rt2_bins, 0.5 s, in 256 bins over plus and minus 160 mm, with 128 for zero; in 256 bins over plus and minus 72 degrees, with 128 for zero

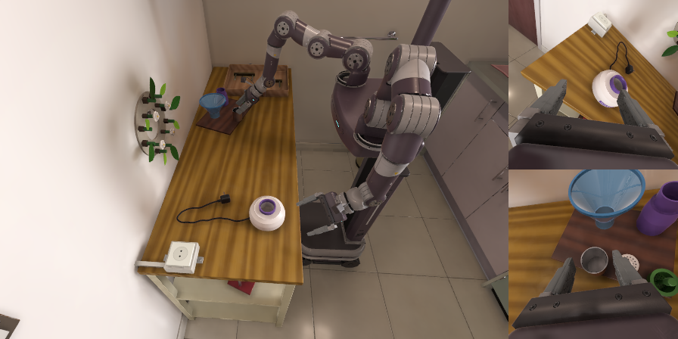R 576 -320 90, 70 7 -71, 10 -100 0, 69. L 282 401 145, 80 6 -59, 32 -88 34, 94. Base. Camera 427 853 897, 4 -66 -75, -100 -5 -1

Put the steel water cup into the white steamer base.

0 138 129 117 129 128 128 68 128 128 128 128 128 128 0 128 128 128
